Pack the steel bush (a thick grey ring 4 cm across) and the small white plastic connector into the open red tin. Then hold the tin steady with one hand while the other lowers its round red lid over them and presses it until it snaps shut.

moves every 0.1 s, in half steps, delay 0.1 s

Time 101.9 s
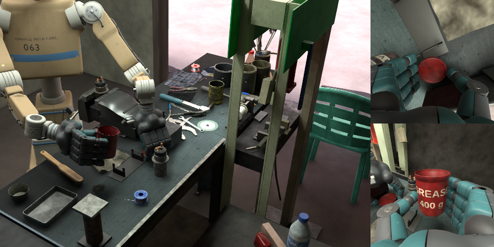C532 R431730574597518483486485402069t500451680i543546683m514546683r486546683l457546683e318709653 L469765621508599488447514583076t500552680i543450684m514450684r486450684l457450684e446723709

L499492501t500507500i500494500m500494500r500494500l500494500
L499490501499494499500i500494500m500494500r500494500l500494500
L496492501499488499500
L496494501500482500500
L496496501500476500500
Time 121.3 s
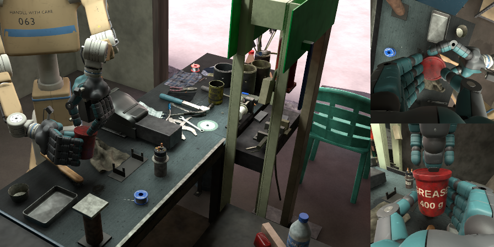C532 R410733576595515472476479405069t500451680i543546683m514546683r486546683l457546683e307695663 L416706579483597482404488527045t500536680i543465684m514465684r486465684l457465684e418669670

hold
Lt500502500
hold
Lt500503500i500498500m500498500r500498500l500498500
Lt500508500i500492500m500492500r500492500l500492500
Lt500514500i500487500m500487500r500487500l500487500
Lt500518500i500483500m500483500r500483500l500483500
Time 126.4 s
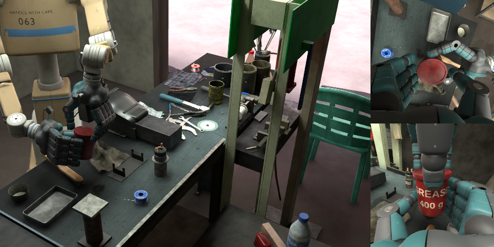C532 R410733576595515472476479405069t500451680i543546683m514546683r486546683l457546683e307695663 L415713578483597482404488527081t500556681i543449684m514449684r486449684l457449684e417670671

Lt500499500i500499500m500499500r500499500l500499500
Lt500496499i500499499m500499499r500499499l500499499
Lt500492499i500500499m500500499r500500499l500500499
hold
Lt500492500i500504500m500504500r500504500l500504500
hold
hold
Lm500504500
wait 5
L497494503
L499492504
hold
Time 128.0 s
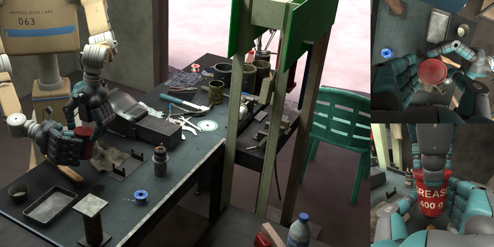C532 R410733576595515472476479405069t500451680i543546683m514546683r486546683l457546683e307695663 L415713578483597482404488527079t500555680i543450684m514450684r486450684l457450684e417670670

L497492506
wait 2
L497492503t500494500i500503500m500503500r500503500l500503500
Lt500498500i500501500m500501500r500501500l500501500
Lt500501500i500499500m500499500r500499500l500499500
Lt500501500i500498500m500498500r500498500l500498500
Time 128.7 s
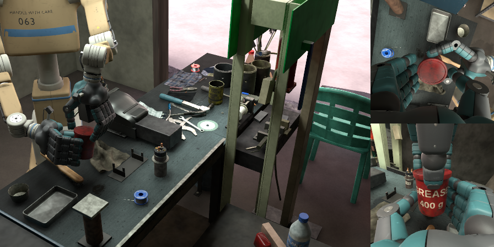C532 R410733576595515472476479405069t500451680i543546683m514546683r486546683l457546683e307695663 L415712578483597482404488527080t500555681i543450684m514450684r486450684l457450684e417670670

Lt500502500i500498500m500498500r500498500l500498500
Lt500503500i500497500m500497500r500497500l500497500
Lt500506500i500493500m500493500r500493500l500493500
Lt500505500i500494500m500494500r500494500l500494500
Lt500503500
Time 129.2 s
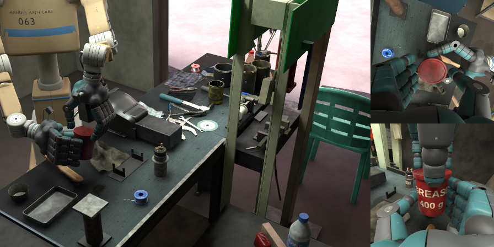C532 R410733576595515472476479405069t500451680i543546683m514546683r486546683l457546683e307695663 L415712578483597482404488527089t500559681i543445684m514445684r486445684l457445684e417670670

hold
L496498504
hold
L496498504
L496498504
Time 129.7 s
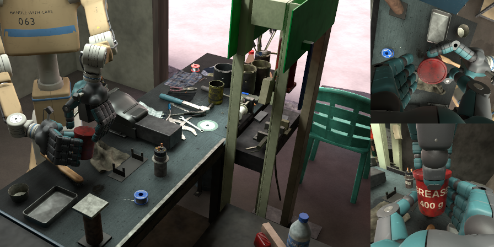C532 R410733576595515472476479405069t500451680i543546683m514546683r486546683l457546683e307695663 L415712578483597482404488527093t500561681i543442684m514442684r486442684l457442684e417670670

L496498504
L496502504
L494506503
L494510500
L494514500t500498500i500503500m500503500r500503500l500503500
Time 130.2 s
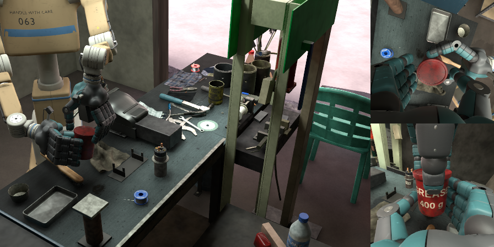C532 R410733576595515472476479405069t500451680i543546683m514546683r486546683l457546683e307695663 L415714577483597482404488527093t500561681i543442684m514442684r486442684l457442684e417671671

L493518501t500492500i500508500m500508500r500508500l500508500
L493518501t500489500i500512500m500512500r500512500l500512500
L493510501t500489500i500512500m500512500r500512500l500512500
L494502503t500489500i500512500m500512500r500512500l500512500
L496498504t500490500i500505500m500505500r500501500l500505500
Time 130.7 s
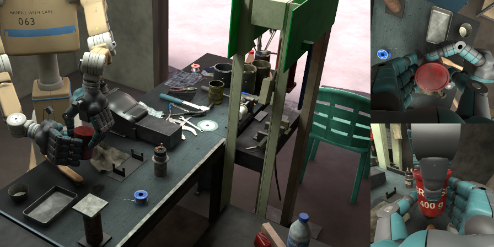C532 R410733576595515472476479405069t500451680i543546683m514546683r486546683l457546683e307695663 L414719576483597482404488527073t500552681i543454684m514454684r486454684l457454684e415671670

Lt500501500i500505500m500499500r500498500l500505500
Lt500496499i500502499m500502499r500502499l500502499
Lt500485498i500507499m500507499r500507499l500507499
Lt500474495i500511498m500511498r500511498l500511498
Lt500472494i500513498m500513498r500513498l500513498
Lm500514498r500514498
hold
